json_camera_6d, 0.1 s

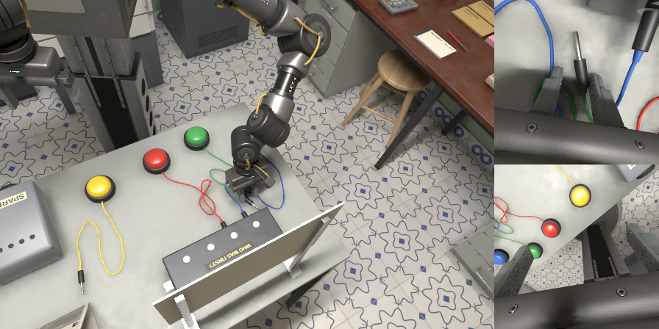R -379 -115 676, -8 51 86, -100 -4 -7, 110. L 3 91 1049, 4 68 73, -87 38 -31, 32. Camera 965, 8 -51 -86
{"right": {"position": [-0.379, -0.115, 0.676], "rotation": [0.008, 0.860, -0.510, -0.997, -0.035, -0.074], "gripper": 0.110}, "left": {"position": [0.003, 0.091, 1.049], "rotation": [0.490, 0.628, -0.605, -0.871, 0.382, -0.310], "gripper": 0.032}}

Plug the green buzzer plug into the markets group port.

{"right": {"position": [-0.379, -0.115, 0.676], "rotation": [0.007, 0.860, -0.510, -0.997, -0.036, -0.074], "gripper": 0.110}, "left": {"position": [0.003, 0.087, 1.044], "rotation": [0.489, 0.620, -0.614, -0.871, 0.382, -0.309], "gripper": 0.032}}
